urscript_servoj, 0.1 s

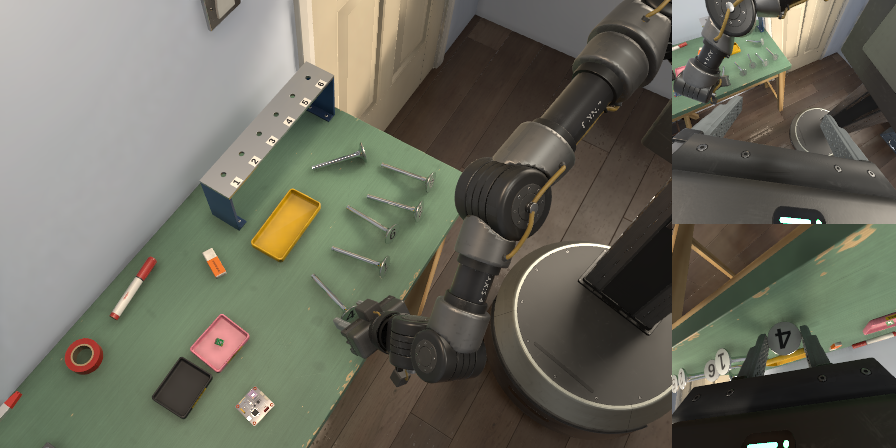R joints 83 1 -144 43 -78 6 56, 619 -363 807, -3 -65 -76, 99 -12 6, 44. L joints 94 35 -63 114 -65 35 -110, 417 48 1188, -26 -72 -64, -89 44 -14, 110. Torso joints 736. Camera 908 -99 1890, -33 -34 -88, -71 71 -1
servoj([1.4520, 0.0208, -2.5075, 0.7582, -1.3614, 0.1081, 0.9691]) # right
rq_move(153) # right
servoj([1.6492, 0.6134, -1.0918, 1.9977, -1.1297, 0.6117, -1.9173]) # left
rq_move(0) # left
set_torso([0.736])

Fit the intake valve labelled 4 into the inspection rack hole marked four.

servoj([1.4783, 0.0447, -2.4853, 0.8185, -1.3657, 0.0830, 1.0017]) # right
rq_move(176) # right
